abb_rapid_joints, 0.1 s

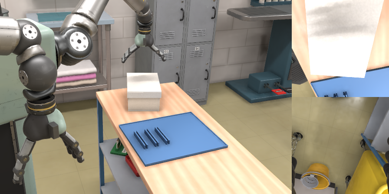R joints 130 19 -105 118 -71 32 100, 409 -36 1052, 0 0 -100, 0 100 0, 126, tips 0 -75 145, 23 74 147, 0 74 147, -23 74 147. L joints 31 137 -122 79 -11 50 -70, -172 767 959, 0 0 -100, 61 79 0, 126, tips 0 101 126, 23 -100 130, 0 -100 130, -23 -100 130. Torso joints 688. Base. Camera 1066 -320 1569, -67 60 -44, 66 75 3
T_ROB_R: MoveAbsJ [129.5,18.8,-104.6,117.6,-70.9,32.5,99.5], vmax, fine, tool0;
T_ROB_R: g_MoveTo 126.1;
T_ROB_R: Set_thumb [0.0,-75.3,145.1];
T_ROB_R: Set_index [23.0,73.6,146.7];
T_ROB_R: Set_middle [0.0,73.6,146.7];
T_ROB_R: Set_ring [-23.0,73.6,146.7];
T_ROB_L: MoveAbsJ [31.2,137.4,-122.3,79.1,-11.2,49.9,-69.6], vmax, fine, tool0;
T_ROB_L: g_MoveTo 126.1;
T_ROB_L: Set_thumb [0.0,101.0,126.4];
T_ROB_L: Set_index [23.0,-100.2,130.0];
T_ROB_L: Set_middle [0.0,-99.5,130.4];
T_ROB_L: Set_ring [-23.0,-100.1,130.0];
Set_torso [687.5];
Set_base [0.0,0.0,0.0];

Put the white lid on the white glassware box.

Stop;
